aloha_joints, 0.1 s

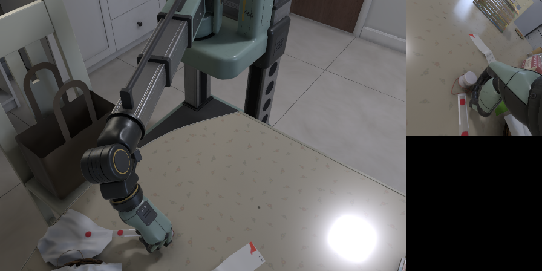R joints -26 91 177 177 26 -79 -76, 717 410 8, 10 -14 -98, -14 98 -16, 0, tips 17 40 106, 19 50 108, 7 44 64, -10 43 57. Torso joints 468. Camera 964 742 759, -55 -42 -72, -61 79 1
[-0.457, 1.583, 0.177, 0.177, 0.449, -1.371, -1.327, 0.00, 0.017, 0.040, 0.106, 0.019, 0.050, 0.108, 0.007, 0.044, 0.064, -0.010, 0.043, 0.057, 0.468]

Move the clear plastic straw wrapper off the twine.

[-0.488, 1.590, 0.191, 0.191, 0.428, -1.502, -1.641, 0.00, 0.018, 0.044, 0.105, 0.020, 0.046, 0.105, 0.007, 0.044, 0.064, -0.010, 0.043, 0.057, 0.468]
